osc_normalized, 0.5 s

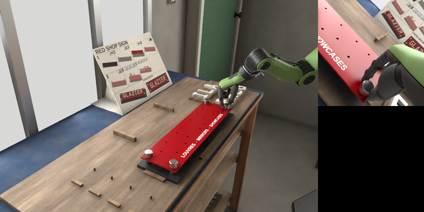R 574 -375 69, 0 0 -100, 74 -68 0, 1, tips 3 35 125, 27 57 127, 6 45 69, -10 42 62. Base. Camera 1312 389 579, -43 -78 -45, -88 48 1

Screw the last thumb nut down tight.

[0.000, 0.000, 0.000, 0.000, 0.000, 0.000, 1.00, 0.020, 0.004, -0.016, -0.027, 0.012, -0.004, 0.000, 0.000, 0.000, 0.000, 0.000, 0.000, 0.000, 0.000, 0.000]
